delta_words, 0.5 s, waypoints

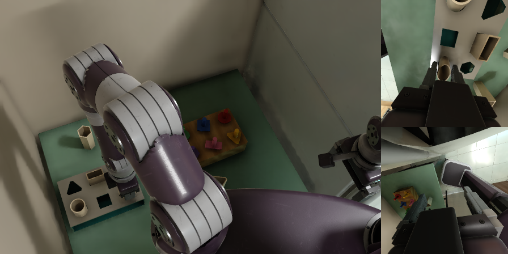R 381 862 343, 0 100 0, 35 0 -94, 94. L -115 1098 400, 0 100 1, -39 -1 92, 37. Base. Camera 1175, 5 88 47, 100 -5 0

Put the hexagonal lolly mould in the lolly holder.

R right 0 L left 13 up 40 away 17 cw 3 B500500500
